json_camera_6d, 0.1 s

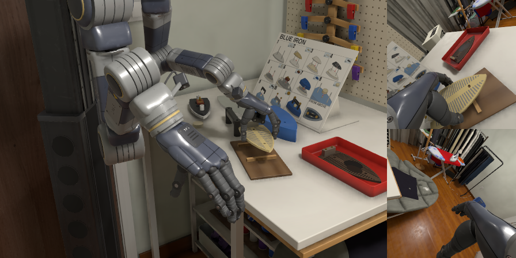R 20 116 727, 4 91 41, 87 16 -46, 96, tips 15 -12 123, 21 106 124, 4 106 125, -13 107 122, -28 104 102. L 192 19 1294, 4 91 40, -99 10 -13, 75, tips 15 -4 125, 24 -92 126, 7 -95 125, -10 -40 59, -21 -40 53. Base. Camera 1441, -4 -91 -41
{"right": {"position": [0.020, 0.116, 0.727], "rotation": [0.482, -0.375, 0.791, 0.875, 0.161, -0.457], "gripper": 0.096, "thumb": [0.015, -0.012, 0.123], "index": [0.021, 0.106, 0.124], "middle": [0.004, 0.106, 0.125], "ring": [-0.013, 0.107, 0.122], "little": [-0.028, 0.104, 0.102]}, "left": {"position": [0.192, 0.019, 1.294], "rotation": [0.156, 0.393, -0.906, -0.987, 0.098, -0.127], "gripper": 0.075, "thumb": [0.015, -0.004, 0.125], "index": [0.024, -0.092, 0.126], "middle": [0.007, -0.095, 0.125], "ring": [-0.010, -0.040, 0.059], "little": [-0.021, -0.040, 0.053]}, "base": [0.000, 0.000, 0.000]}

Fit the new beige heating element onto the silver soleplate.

{"right": {"position": [0.020, 0.116, 0.727], "rotation": [0.483, -0.374, 0.792, 0.875, 0.161, -0.457], "gripper": 0.096, "thumb": [0.015, -0.012, 0.123], "index": [0.021, 0.106, 0.124], "middle": [0.004, 0.106, 0.125], "ring": [-0.013, 0.107, 0.122], "little": [-0.028, 0.104, 0.102]}, "left": {"position": [0.190, -0.018, 1.285], "rotation": [0.155, 0.395, -0.906, -0.987, 0.097, -0.127], "gripper": 0.060, "thumb": [0.017, -0.047, 0.117], "index": [0.023, -0.070, 0.125], "middle": [0.006, -0.071, 0.122], "ring": [-0.010, -0.041, 0.057], "little": [-0.021, -0.041, 0.052]}, "base": [0.000, 0.000, 0.000]}
